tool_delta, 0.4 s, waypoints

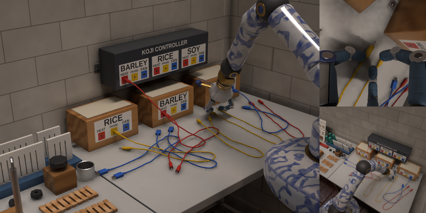R 207 717 1711, -15 83 54, 72 -28 63, 27, tips 0 -22 133, 19 11 133, -19 11 133. Base. Camera 1548, -1 38 92, 100 1 0

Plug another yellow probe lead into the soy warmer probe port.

R500499520495499508500t500500500i500500500m500500500
